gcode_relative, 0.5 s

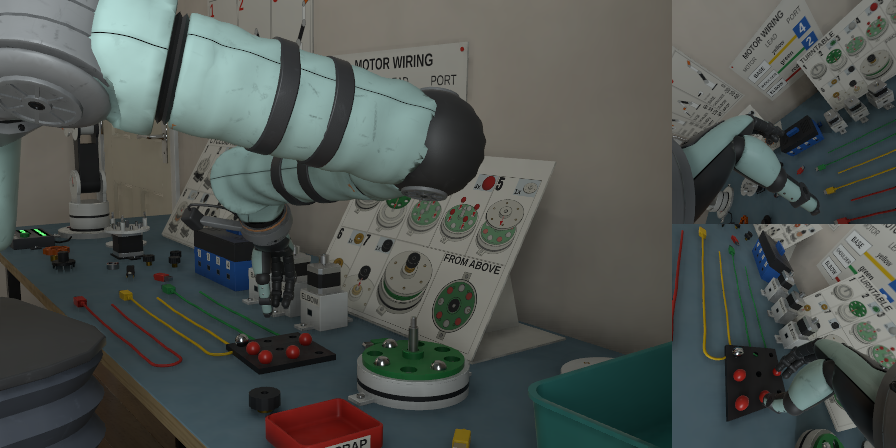R 459 -61 83, 0 -1 -100, 92 38 -1, 31, tips 13 17 105, 20 62 106, 6 61 105. L 479 292 365, -1 0 -100, -100 0 1, 81, tips 13 10 103, 18 -89 104, 3 -90 105. Base. Camera -202 -724 339, 76 64 -16, 64 -76 0

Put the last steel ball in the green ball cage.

T1 G91 G1 X6.4 Y66.5 Z-20.8 A0.2 B0.3 C8.3 S31.6
T2 G91 G1 X0.3 Y0.5 Z-0.2
